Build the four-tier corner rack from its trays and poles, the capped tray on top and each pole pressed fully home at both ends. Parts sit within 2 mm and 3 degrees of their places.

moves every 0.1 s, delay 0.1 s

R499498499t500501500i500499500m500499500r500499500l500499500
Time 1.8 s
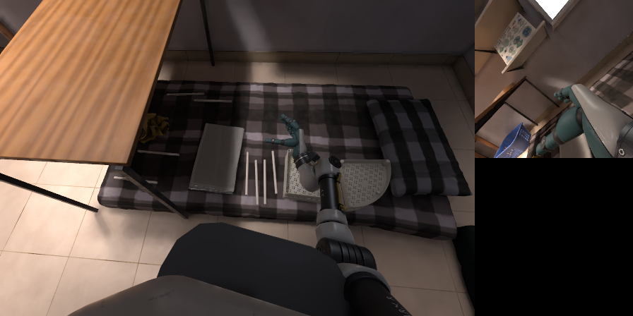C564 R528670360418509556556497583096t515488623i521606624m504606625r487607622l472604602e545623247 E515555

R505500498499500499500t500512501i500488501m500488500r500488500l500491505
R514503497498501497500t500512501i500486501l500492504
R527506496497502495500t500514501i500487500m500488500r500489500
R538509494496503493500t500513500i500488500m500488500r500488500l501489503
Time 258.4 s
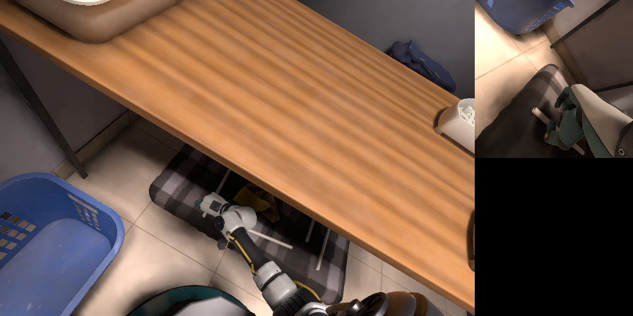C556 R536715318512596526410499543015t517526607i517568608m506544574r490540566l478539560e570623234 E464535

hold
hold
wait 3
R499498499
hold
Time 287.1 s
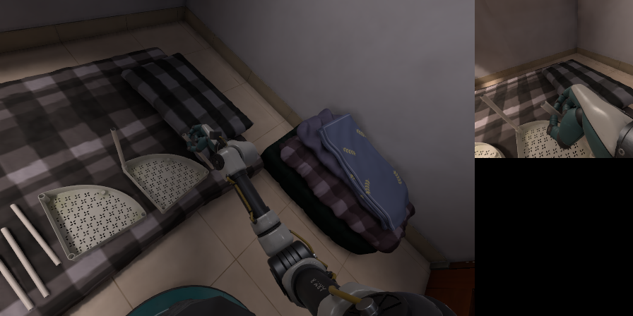C556 R504659354429570497495500600000t517536605i518558607m506545563r490542557l480538554e569619255 E464535

hold
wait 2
R501498499
hold
hold
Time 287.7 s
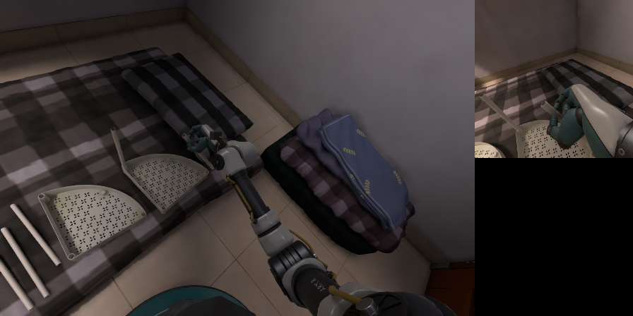C556 R504659354429570497495500600000t517536605i518558607m506545563r490542557l480538554e569619255 E464535

hold
R498502499500500501500
R497506499499501502500
R496508499499501503500
R496507499500500503500
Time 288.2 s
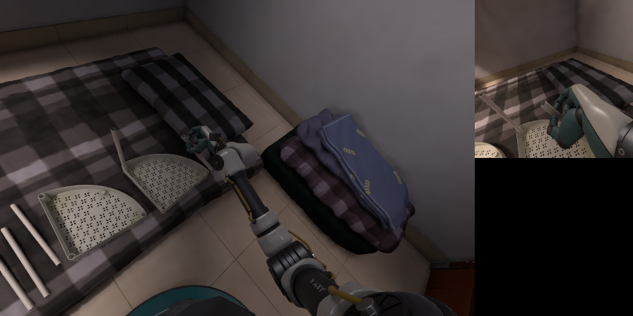C556 R503662354427568497496501600000t517536605i518558607m506545563r490542557l480538554e568620255 E464535

R498506499500500502500
R499505499
R500504499
R499503499
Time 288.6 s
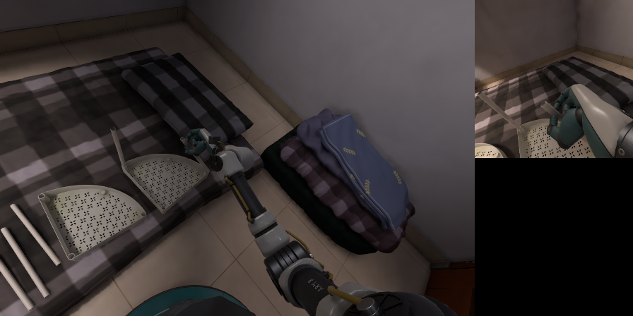C556 R503665354426567496496501600000t517536605i518558607m506545563r490542557l480538554e567620255 E464535

R498501499
R497499499
R496499499
hold
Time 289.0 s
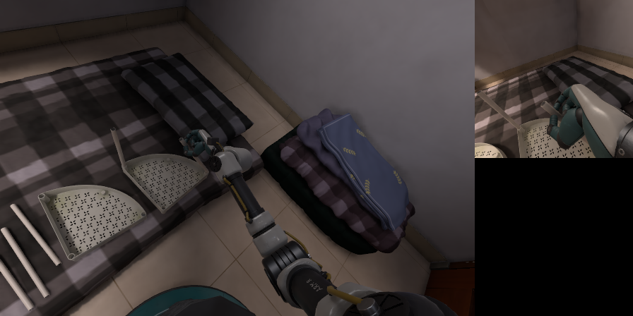C556 R501666354426567496496501600000t517536605i518558607m506545563r490542557l480538554e565620255 E464535

R504495500500500504500
R512492500500500508500
R519490501499500510500
R521490500499500511500
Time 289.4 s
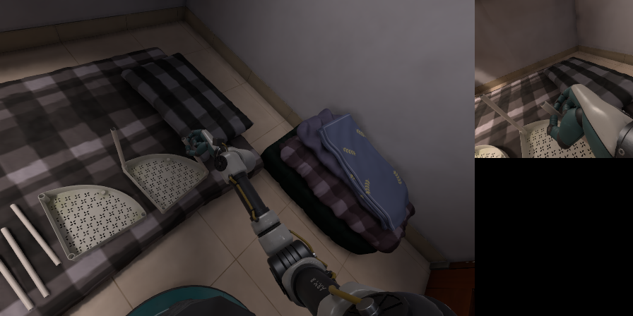C556 R505664354420560496496501600000t517536605i518558607m506545563r490542557l480538554e571618256 E464535

R522491500499500512500
R523492501500500513500
R524493501499500513500
R523494500499500512500
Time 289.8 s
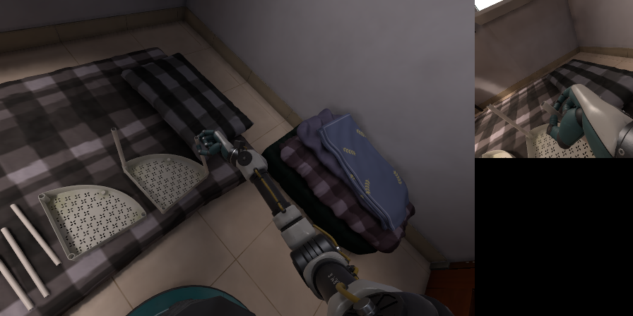C556 R514660354411545496496501600000t517536605i518558607m506545563r490542557l480538554e583612260 E464535

R522495500499500511500
R520496501499500510500
R519497501499499509500
R518498500500499509500
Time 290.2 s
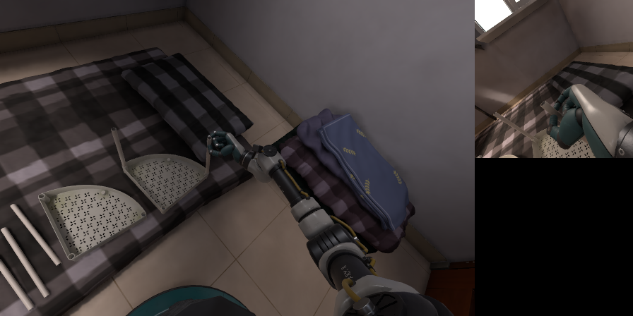C556 R522659355405532496496502600000t517536605i518558607m506545563r490542557l480538554e589607264 E464535

R515499499500500508500
R513499499499500507500
R509499499499500505500
R506499499500500504500
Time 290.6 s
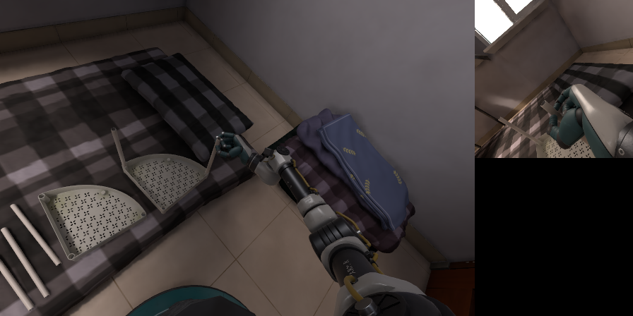C556 R528658355403522496496501600000t517536605i518558607m506545563r490542557l480538554e589605267 E464535

R502499499
hold
hold
R499502498500499500500
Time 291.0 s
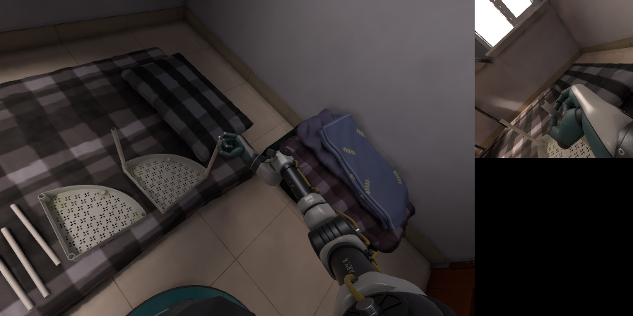C556 R529658355402521496496501600000t517536605i518558607m506545563r490542557l480538554e588605267 E464535

R499504497501499499500
R500507497
R500509498
R500511499
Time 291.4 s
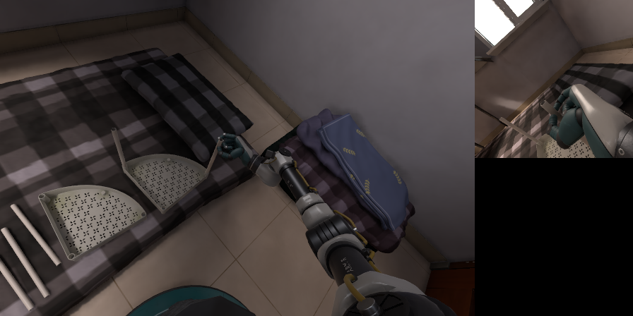C556 R528660356402521495495500600000t518536605i519558607m506545563r490542557l480538554e586606269 E464535

R500512498
R500513498
R500512497
R500509497
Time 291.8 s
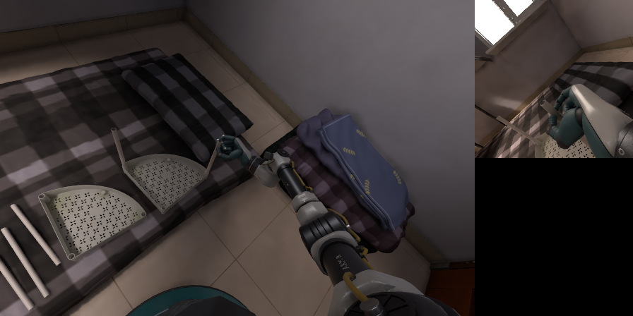C556 R529664356402521495495500600000t519536605i519558607m506545563r490542557l480538554e583607271 E464535

hold
R501503496
R500501496
R500500497
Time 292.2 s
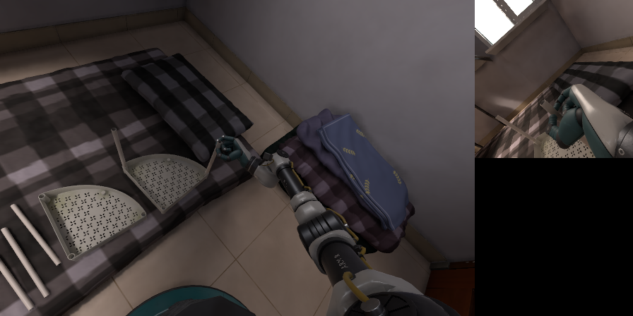C556 R529664356402521495495500600000t519536605i519558607m506545563r490542557l480538554e583607270 E464535

hold
R500501498
hold
Rt501513493i503486492l500500501
Rt500504498i501495498l500500501
Rt500499500i500501500l501500500
Rt500497500i500503500l501500500
